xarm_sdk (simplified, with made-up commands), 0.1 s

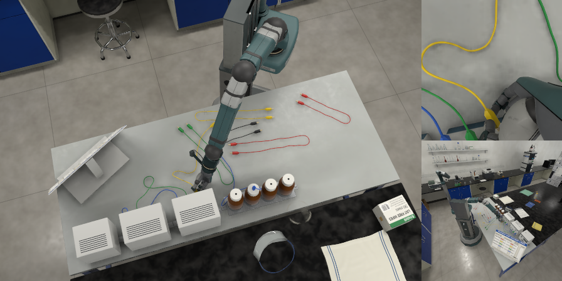R -42 -748 43, -27 -90 -33, 26 26 -93, 1, tips 18 35 106, 19 58 107, 6 45 62. Base. Camera 297 -1256 1943, -17 37 -91, 93 37 -3
arm.set_servo_cartesian([-42.1, -748.0, 42.8, -109.5, 9.7, 159.8])
arm.set_gripper_position(12)
arm.move_thumb(17.5, 35.2, 105.5)
arm.move_index(18.8, 58.0, 107.5)
arm.move_middle(6.3, 45.1, 62.2)
base.move(0.0, 0.0, 0.0)

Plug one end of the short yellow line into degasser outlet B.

arm.set_servo_cartesian([-39.6, -749.2, 42.3, -109.5, 9.8, 160.1])
arm.set_gripper_position(0)
arm.move_thumb(19.0, 48.2, 100.0)
arm.move_index(21.8, 43.0, 97.0)
arm.move_middle(6.3, 45.6, 61.7)
